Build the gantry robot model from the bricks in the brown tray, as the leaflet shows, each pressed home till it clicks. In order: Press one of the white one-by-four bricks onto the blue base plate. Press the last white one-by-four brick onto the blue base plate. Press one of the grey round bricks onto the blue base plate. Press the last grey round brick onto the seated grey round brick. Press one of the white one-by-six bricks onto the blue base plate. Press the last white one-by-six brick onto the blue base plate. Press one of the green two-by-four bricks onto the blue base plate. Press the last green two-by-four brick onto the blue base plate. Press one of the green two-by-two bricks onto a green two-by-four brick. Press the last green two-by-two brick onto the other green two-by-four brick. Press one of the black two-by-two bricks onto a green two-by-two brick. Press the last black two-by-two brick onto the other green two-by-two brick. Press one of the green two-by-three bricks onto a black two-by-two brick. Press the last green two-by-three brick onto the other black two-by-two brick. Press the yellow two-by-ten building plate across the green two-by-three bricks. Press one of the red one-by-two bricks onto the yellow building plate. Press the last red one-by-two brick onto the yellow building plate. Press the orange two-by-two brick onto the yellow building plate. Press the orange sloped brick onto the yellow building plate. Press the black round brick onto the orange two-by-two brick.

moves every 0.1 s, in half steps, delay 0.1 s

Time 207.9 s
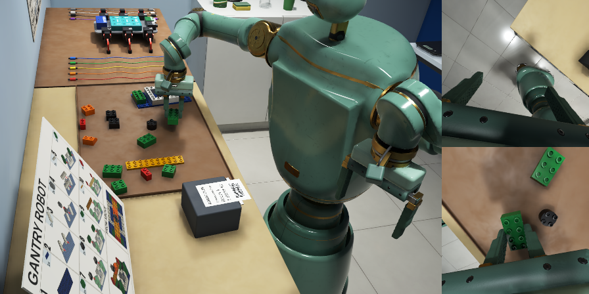C534 R480672538500600500400500492030e494621607 L580629392500600500434500575110e649596382

R482486584498480502500e567334523
R486484609500478502500e591364525
R495482623500478502500e601404523
R506482629500476500500e607432524
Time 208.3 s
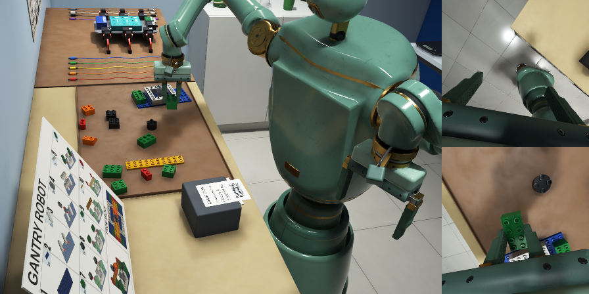C534 R477669559499600500403499477030e507586614 L580629392500600500434500575110e649596382

R516486629502476500500e606454522
R527492625502476500500e601474517
R529508607502480498500e577492514
R526530580502484498500e544508512
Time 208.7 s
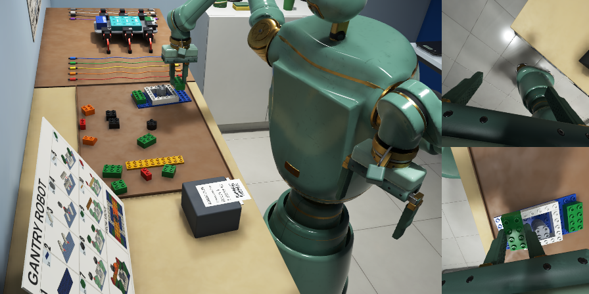C534 R481667585499600499408499462030e531575619 L580629392500600500434500575110e649596382

R515542548e512516510
R507544518e490518508
R502530502502498500500
R500512498502498500500
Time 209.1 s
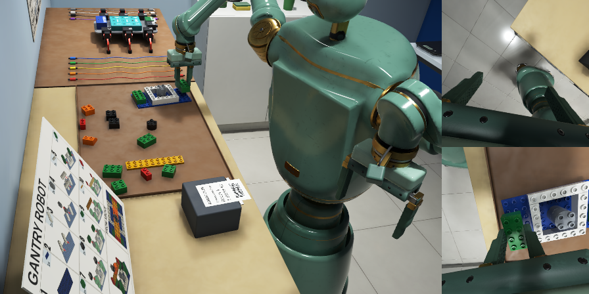C534 R484676594500600499410500457030e536577621 L580629392500600500434500575110e649596382

hold
hold
R503506496500502498500
R503512494
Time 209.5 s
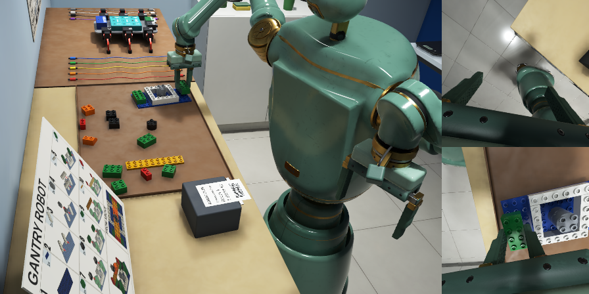C534 R484676594500600500410500456030e535578621 L580629392500600500434500575110e649596382

R503512496500502498500
R500508498
R500506500
R500506500
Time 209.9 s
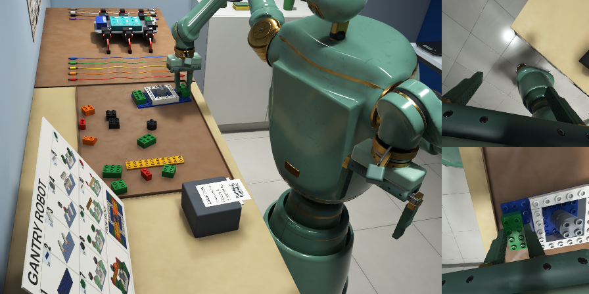C534 R485679593501600500409501458030e532579621 L580629392500600500434500575110e649596382

R500508500
R500512500
R500520500
R500526500
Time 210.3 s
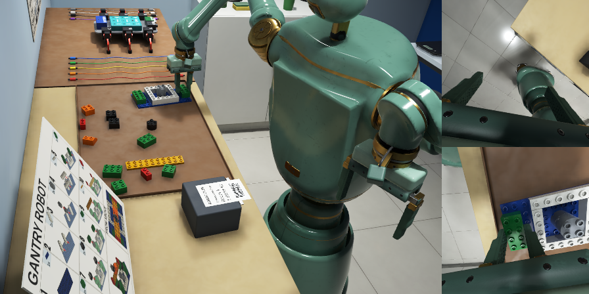C534 R485679593501600501410501457030e532579621 L580629391500600500434500575110e649596382

hold
hold
R502512500
R502506500
hold
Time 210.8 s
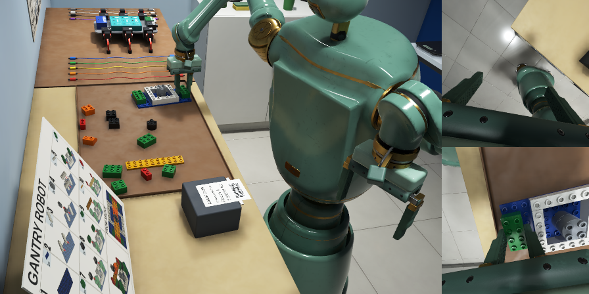C534 R485680593501600501409501458031e531580621 L580629391500600500434500575110e649596382

R500504500
hold
hold
R500500500500500500500
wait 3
R500500500500500500515
